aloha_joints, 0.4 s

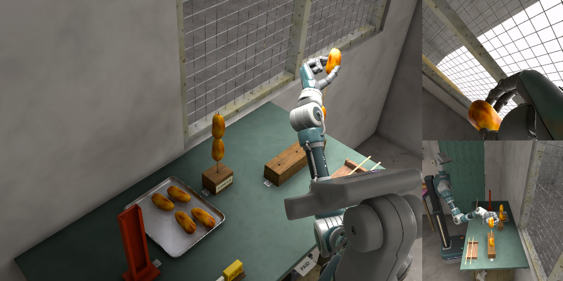R joints 22 33 37 90 -44 -35 -56, 425 -753 1208, -29 -91 28, 95 -30 1, 29, tips 14 24 125, 24 69 125, 6 67 125, -10 43 56, -22 41 51. Torso joints 744. Base. Camera 20 372 1930, 45 -59 -67, -80 -60 0
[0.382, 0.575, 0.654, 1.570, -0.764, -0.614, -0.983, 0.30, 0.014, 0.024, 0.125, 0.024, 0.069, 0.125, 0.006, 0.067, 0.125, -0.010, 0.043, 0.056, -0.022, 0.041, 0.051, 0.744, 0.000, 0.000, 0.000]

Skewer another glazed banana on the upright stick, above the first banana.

[0.390, 0.533, 0.670, 1.544, -0.863, -0.563, -0.923, 0.15, 0.015, 0.036, 0.122, 0.023, 0.063, 0.124, 0.006, 0.063, 0.124, -0.010, 0.042, 0.056, -0.021, 0.041, 0.052, 0.744, 0.000, 0.000, 0.000]
